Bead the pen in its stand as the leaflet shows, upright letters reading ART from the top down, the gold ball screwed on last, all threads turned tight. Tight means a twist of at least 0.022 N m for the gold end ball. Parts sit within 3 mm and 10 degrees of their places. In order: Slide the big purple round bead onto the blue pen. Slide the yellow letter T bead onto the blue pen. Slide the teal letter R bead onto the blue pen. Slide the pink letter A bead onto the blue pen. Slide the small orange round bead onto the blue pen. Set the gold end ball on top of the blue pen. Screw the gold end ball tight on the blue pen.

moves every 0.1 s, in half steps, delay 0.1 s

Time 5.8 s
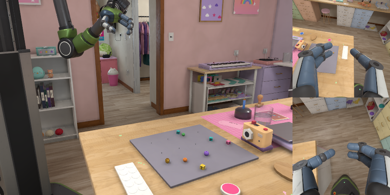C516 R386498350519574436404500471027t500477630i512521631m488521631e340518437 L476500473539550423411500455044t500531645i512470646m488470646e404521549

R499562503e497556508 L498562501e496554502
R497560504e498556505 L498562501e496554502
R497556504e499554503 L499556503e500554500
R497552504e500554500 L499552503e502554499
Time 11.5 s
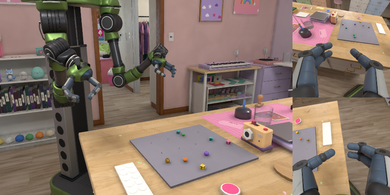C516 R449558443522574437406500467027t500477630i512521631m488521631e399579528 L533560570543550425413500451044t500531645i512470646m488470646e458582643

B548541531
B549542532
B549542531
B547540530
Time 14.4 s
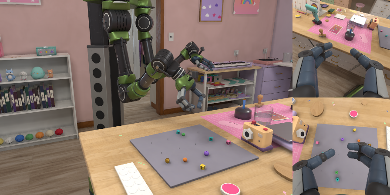C516 R548578460529578445417491444027t500477630i512521631m488521631e477579542 L598561614557550435425500434044t500531645i512470646m488470646e509582669

R537616427500490518500
R534600435499492516500
R526576450499494512500
R517552464
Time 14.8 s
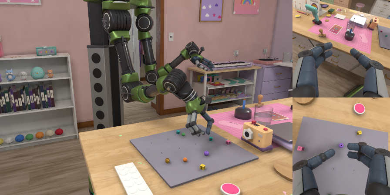C516 R554598447523581446422483440027t500477630i512521631m488521631e482575535 L598561613557550435425500434044t500531645i512470646m488470646e509582669

R510528479500498504500
hold
hold
hold
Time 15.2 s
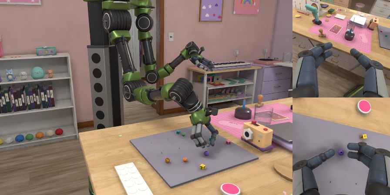C516 R557605442521582447424480439027t500477630i512521631m488521631e484573531 L598561613557550435425500434044t500531645i512470646m488470646e509582669

hold
R498500501
R497506499
R496510500497500499500
R496512500
R496512500
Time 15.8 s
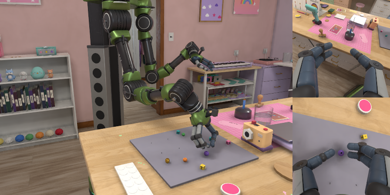C516 R557606442521582446424479439027t500477630i512521631m488521631e484573531 L598561613557550435425500434044t500531645i512470646m488470646e509582669

R497512499
R497512499
R497512499
R498512501
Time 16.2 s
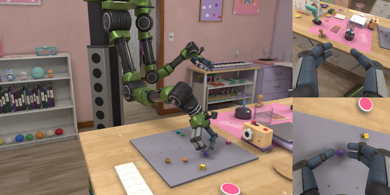C516 R556609441521581446424479439027t500477630i512521631m488521631e484574532 L598561614557550435425500434044t500531645i512470646m488470646e509582669

R499510503
R499508503
R499508503
R498508501
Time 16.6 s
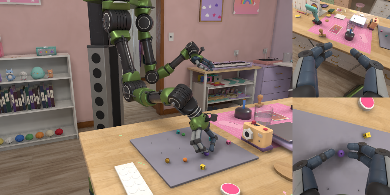C516 R556611441521581446424479439027t500477630i512521631m488521631e484574532 L598561613557550435425500434044t500531645i512470646m488470646e509582669

R498508501
R498506501
R499506503
R499506503
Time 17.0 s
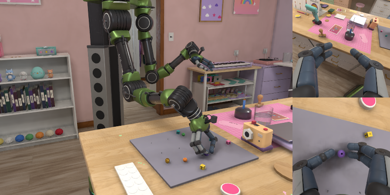C516 R556612441521581446424479439027t500477630i512521631m488521631e483574532 L598561613557550435425500434044t500531645i512470646m488470646e509582669

R499508503
R498510501
R498498501
hold
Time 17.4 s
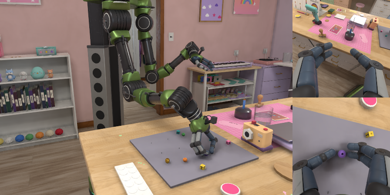C516 R557613441522581446424479439026t500478629i512521631m488521631e483574532 L598560614557550435425500434044t500531645i512470646m488470646e509582669

hold
hold
Rt500498501
hold
hold
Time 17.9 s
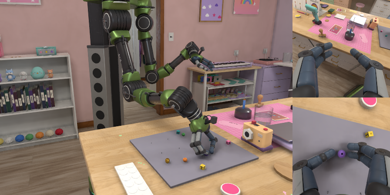C516 R556613441521581446424479439027t500478629i512521631m488521631e483574532 L598560614557550435425500434044t500531645i512470646m488470646e509582669

hold
R499500503
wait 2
Rt500504501i500495500m500495500
Rt500505500
Rt500505500i500495500m500495500
R497500499t500505500i500495500m500495500
Rt500505500i500495500m500495500
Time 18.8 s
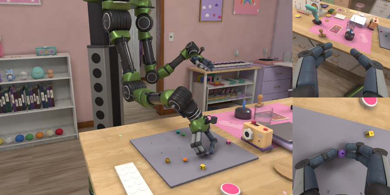C516 R556613442521581446424479439017t500482629i512517631m488517631e483574532 L598561614557550435425500434044t500531645i512470646m488470646e509582669

Rt500505500i500495500m500495500
Rt500500499i500494500m500499500
Rt500499500i500495500
Ri500494499m500500499
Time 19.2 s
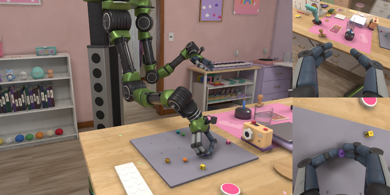C516 R556613441521581446424479439010t500485630i512510631m488514631e483574532 L598560614557550435425500434044t500531645i512470646m488470646e509582669

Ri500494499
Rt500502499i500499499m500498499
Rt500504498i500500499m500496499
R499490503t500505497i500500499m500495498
